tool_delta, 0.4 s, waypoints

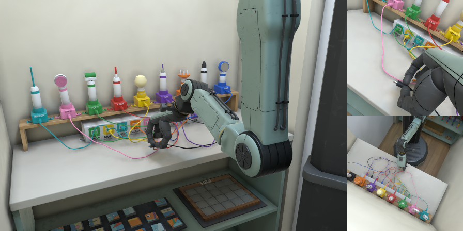R -70 478 970, -20 97 -14, -56 0 83, 0, tips 22 45 128, 26 68 131, 8 54 75, -13 51 67. Base. Camera 533, -1 35 94, 100 2 0

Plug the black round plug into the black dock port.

R494504496499500503500t501511495i500489494m500500500r500500500
